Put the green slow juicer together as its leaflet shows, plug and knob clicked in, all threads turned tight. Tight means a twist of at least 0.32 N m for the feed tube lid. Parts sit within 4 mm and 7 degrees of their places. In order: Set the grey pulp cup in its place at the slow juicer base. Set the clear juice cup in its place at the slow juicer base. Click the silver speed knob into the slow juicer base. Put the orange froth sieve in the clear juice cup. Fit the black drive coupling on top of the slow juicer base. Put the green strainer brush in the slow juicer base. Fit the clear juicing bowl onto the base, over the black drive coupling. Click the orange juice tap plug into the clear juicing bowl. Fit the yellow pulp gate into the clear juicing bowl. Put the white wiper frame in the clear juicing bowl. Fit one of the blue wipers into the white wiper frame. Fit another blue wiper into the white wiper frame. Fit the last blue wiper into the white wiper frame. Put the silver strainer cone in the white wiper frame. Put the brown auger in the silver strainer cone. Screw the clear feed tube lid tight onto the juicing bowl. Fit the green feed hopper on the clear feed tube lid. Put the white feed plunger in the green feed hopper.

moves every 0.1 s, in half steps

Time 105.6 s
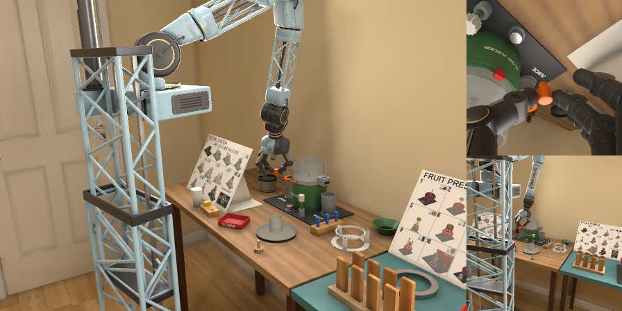C515 R542627679507591541405494531017t500480675i530544678m500520678r470545678e548452630

R532446524500570500500t500506493m500499498
R529448530498572500500t500506496m500495498
R526452533498572500500t500506500m500491499
R528456536498570500500e422454581
R526462537500570500500
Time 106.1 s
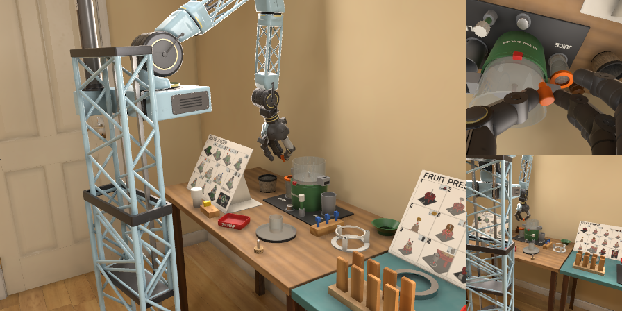C515 R550614687529591530441493580015t500482674i530544678m500520679r470545678e531438648

R524472535498566500500t500499505m500493499
R520480534498560500500t500499506m500490499
R518486536498554500500t500500505m500487497
R519490532498548500500m500487496
R517494530498544500500t500506499m500488495
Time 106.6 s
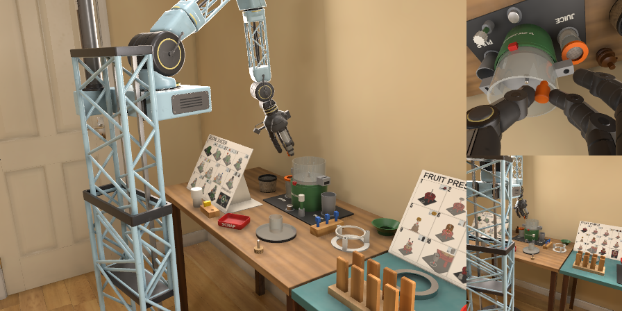C515 R556610694539591513485493599015t500476681i530544678m500515679r470545678e512434667

R513496529498540500500t500511493m500491495e419514579
R510500524498532500500
R509502518498524500500
R508504514498520500500t500504495m500501500
R505504515500518500500t500505495
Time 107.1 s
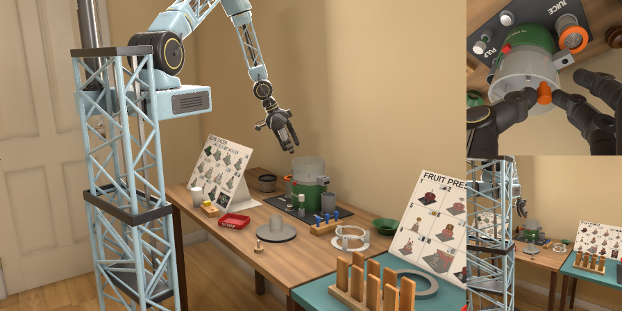C515 R558610699541591502510493599016t500480676i530544678m500519679r470545678e494438684

R506504513500518500500t500506495m500498499
R508504512500518500500t500506496m500494498
R510502514498518500500t500506499m500490497
R509504518498518498500t500504502m500486496
R510508524500522498500
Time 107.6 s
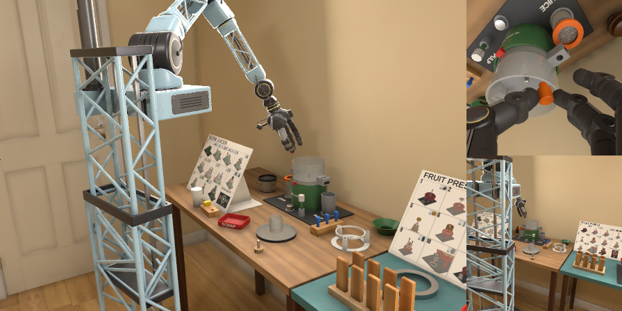C515 R560611703540591496526493596015t500481675i530544678m500519679r470545678e472449700

R513512527500526498500e396600566
R515516527500528500500e417600554
R515516529498528500500t500502499m500498499e442590540
R514528525498524498500t500503498m500497499
R513554521500518498500t500505497m500496498
